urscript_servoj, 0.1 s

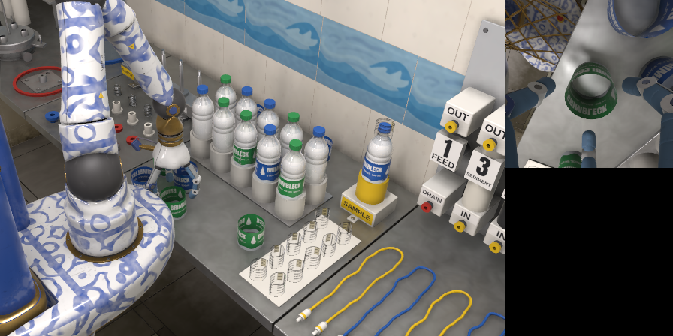R joints -62 26 -45 144 46 26 -24, 302 93 78, -3 -1 -100, 100 2 -3, 84, tips 0 -50 147, 43 25 147, -43 25 146. Torso joints 581. Base. Camera -341 -814 1027, 56 55 -62, 72 -69 4
servoj([-1.0907, 0.4579, -0.7913, 2.5173, 0.7949, 0.4565, -0.4176])
rq_move(105)
set_thumb([0.000, -0.050, 0.147])
set_index([0.043, 0.025, 0.147])
set_middle([-0.043, 0.025, 0.146])
set_torso([0.581])
set_base([0.000, 0.000, 0.0000])

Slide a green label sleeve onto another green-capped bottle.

servoj([-1.0263, 0.4917, -0.7151, 2.5149, 0.8633, 0.4209, -0.4751])
rq_move(122)
set_thumb([0.000, -0.045, 0.147])
set_index([0.039, 0.023, 0.147])
set_middle([-0.039, 0.023, 0.146])
set_base([0.000, 0.000, -0.0001])
